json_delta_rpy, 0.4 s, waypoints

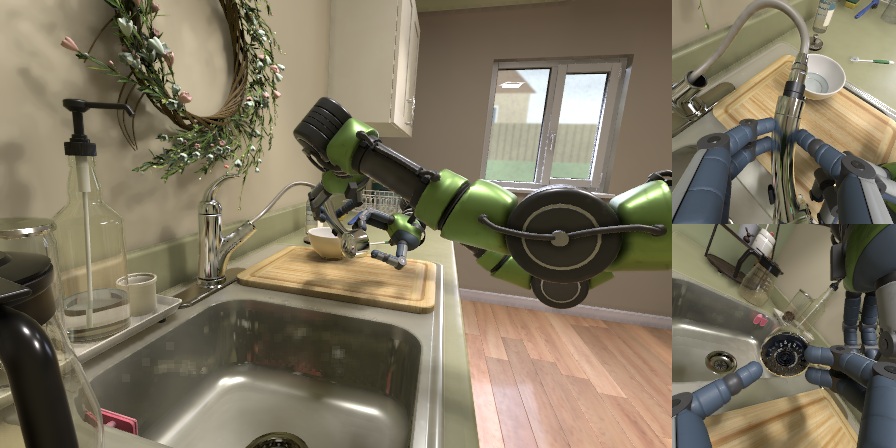R 729 -38 306, 52 84 -12, 67 -31 67, 40, tips 0 -29 130, 12 28 130, -12 28 131. L 817 -66 356, 47 -53 -70, -74 -68 1, 20, tips 0 20 145, 12 -17 145, -12 -18 145. Camera 538 607 468, 36 -91 -18, -93 -37 4

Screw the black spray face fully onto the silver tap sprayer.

{"right": {"position": {"x": 6.8, "y": 17.3, "z": 0.6}, "rotation": {"roll": 4.7, "pitch": -0.5, "yaw": -6.5}, "thumb": {"thumb_x": 0.0, "thumb_y": -0.6, "thumb_z": 0.1}, "index": {"index_x": 0.0, "index_y": 0.3, "index_z": 0.1}, "middle": {"middle_x": 0.0, "middle_y": 0.3, "middle_z": 0.1}}, "left": {"position": {"x": -0.4, "y": 0.2, "z": 0.7}, "rotation": {"roll": 0.0, "pitch": 0.0, "yaw": -0.1}, "grip": 0.04, "thumb": {"thumb_x": 0.0, "thumb_y": -30.0, "thumb_z": -15.0}, "index": {"index_x": 0.0, "index_y": 24.6, "index_z": -11.3}, "middle": {"middle_x": 0.0, "middle_y": 27.0, "middle_z": -13.0}}}
